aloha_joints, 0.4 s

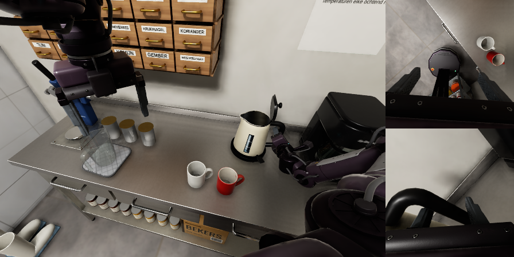R joints 63 89 -129 87 50 -44 -31, 415 -706 124, 69 -70 -18, -59 -40 -70, 59. L joints 163 -7 -136 87 -28 74 -163, 442 -50 469, 0 0 -100, 0 -100 0, 110. Torso joints 867. Camera 127 -48 685, 64 -38 -67, -51 -86 0
[2.844, -0.118, -2.368, 1.514, -0.491, 1.300, -2.846, 1.00, 1.095, 1.549, -2.259, 1.513, 0.879, -0.761, -0.544, 0.53, 0.867]

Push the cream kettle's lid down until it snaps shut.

[2.851, -0.107, -2.366, 1.529, -0.492, 1.295, -2.846, 1.00, 1.119, 1.615, -2.220, 1.582, 0.865, -0.732, -0.561, 0.53, 0.867]
